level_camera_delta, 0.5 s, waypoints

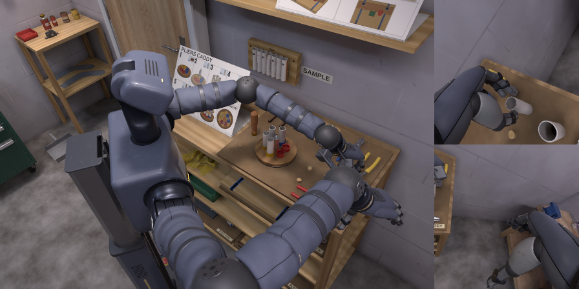R 290 698 421, 0 100 0, 96 0 27, 96, tips 15 -12 123, 21 106 124, 4 106 125, -13 107 122, -28 104 102. L 379 903 733, 0 100 0, -96 0 -27, 33, tips 15 -23 124, 24 -70 126, 6 -71 125, -10 -40 66, -21 -39 60. Base. Camera 1004, -6 70 71, 100 9 0

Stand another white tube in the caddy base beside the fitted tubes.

R500500500 L500514500500500500467t502472492i498519496m500517495r500500497l501500498 B500500500
